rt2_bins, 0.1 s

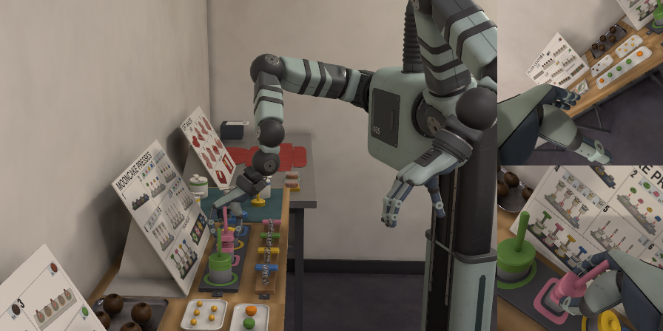R 526 -33 73, 9 23 -97, 93 -35 0, 35, tips 12 14 104, 20 62 105, 6 62 106, -8 36 47. L 307 471 273, 0 0 -100, -100 0 0, 81, tips 13 10 103, 18 -89 104, 3 -89 105, -11 -90 102. Base. Camera 805 1329 625, -23 -94 -26, -97 25 -2

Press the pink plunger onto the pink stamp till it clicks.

0 130 127 127 127 130 128 193 128 133 126 128 125 127 128 126 127 128 128 128 128 128 128 128 128 128 0 128 128 128 128 128 128 128 128 128 128 128 128 128 128 128
